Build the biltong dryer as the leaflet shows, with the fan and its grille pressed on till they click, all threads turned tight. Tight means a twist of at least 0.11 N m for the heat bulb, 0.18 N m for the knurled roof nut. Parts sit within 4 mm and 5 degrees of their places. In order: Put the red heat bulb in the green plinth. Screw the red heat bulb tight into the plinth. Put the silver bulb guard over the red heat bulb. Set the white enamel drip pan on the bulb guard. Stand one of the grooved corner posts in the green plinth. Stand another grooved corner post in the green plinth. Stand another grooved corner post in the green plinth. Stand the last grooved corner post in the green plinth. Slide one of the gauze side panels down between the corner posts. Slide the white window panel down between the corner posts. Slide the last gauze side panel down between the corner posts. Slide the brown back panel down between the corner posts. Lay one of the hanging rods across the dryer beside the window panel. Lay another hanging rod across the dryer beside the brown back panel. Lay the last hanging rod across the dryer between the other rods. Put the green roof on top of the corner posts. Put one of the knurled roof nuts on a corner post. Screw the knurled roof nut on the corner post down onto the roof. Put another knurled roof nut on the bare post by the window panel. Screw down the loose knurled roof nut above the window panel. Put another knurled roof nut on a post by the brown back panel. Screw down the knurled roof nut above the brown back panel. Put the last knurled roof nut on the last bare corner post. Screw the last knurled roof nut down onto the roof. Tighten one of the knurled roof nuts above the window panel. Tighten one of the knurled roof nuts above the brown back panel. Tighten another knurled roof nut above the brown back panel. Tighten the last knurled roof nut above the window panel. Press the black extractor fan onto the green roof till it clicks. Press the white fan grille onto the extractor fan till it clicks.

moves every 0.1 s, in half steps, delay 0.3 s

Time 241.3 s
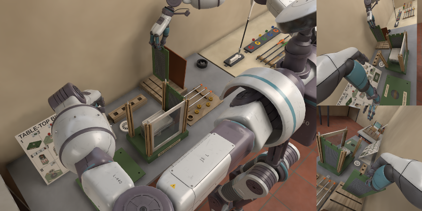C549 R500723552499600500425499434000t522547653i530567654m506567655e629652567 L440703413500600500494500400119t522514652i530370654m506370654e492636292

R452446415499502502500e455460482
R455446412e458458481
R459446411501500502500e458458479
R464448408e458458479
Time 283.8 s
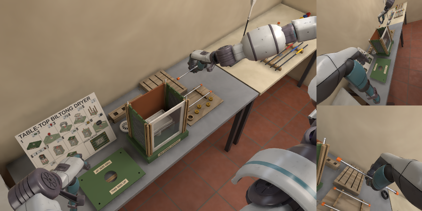C549 R546745531482597519436474573000t521552651i530564653m506563653e678653493 L437703343500600500493500400119t522514652i530370654m506370654e488636221

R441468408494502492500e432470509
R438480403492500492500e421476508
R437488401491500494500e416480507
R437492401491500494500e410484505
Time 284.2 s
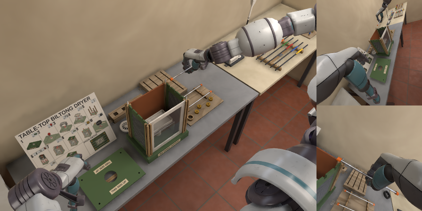C549 R536734515486598515436480574000t521552651i530564654m506562653e671645494 L437703343500600500493500400119t522514652i530370654m506370654e488636221

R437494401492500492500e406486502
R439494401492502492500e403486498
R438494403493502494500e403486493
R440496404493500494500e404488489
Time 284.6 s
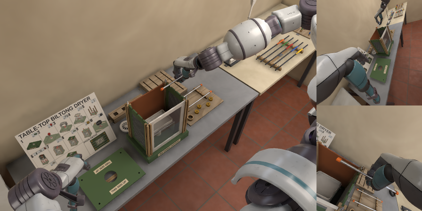C549 R524732494491599509435487575000t521552651i530564654m506562653e654640496 L437703343500600500493500400119t522514652i530370654m506370654e488636221

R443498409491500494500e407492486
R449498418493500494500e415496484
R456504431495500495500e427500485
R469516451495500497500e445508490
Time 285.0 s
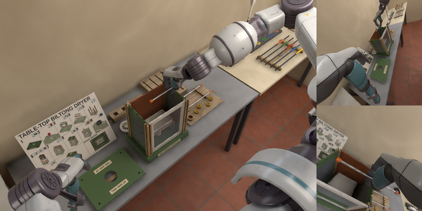C549 R512731474496600504436494576000t521552651i530564654m506562653e634638495 L437703343500600500493500400119t522514652i530370654m506370654e488636221

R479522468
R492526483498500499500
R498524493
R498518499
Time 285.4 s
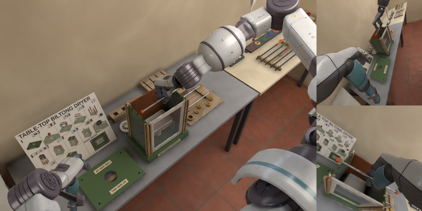C549 R504733461499600500436499577000t521552651i530564654m506562653e619638492 L437703343500600500493500400119t522514652i530370654m506370654e488636221

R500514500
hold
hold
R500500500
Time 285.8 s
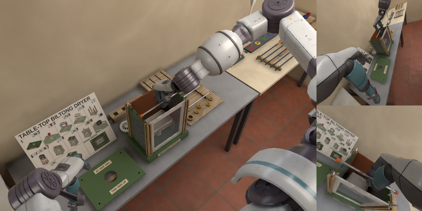C549 R503737460500600500436500577000t521552651i530564654m506562653e616641492 L437703343500600500493500400119t522514652i530370654m506370654e488636221

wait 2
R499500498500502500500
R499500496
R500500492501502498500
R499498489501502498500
